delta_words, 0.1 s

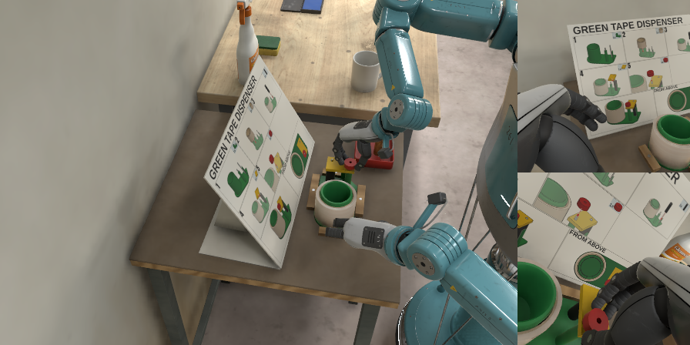R 193 883 871, -1 100 0, -78 0 63, 24, tips 15 28 125, 24 67 125, 6 66 125. L 177 812 614, 12 79 60, 98 0 -20, 84, tips 15 3 124, 21 -96 125, 4 -96 125. Base. Camera 989, -2 72 69, 100 3 0

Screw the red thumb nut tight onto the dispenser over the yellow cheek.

R right 1 ccw 7 open 2t500499500i500501500m500502500 L right 0 open 1t500501500i500500500m500500500 B500500500
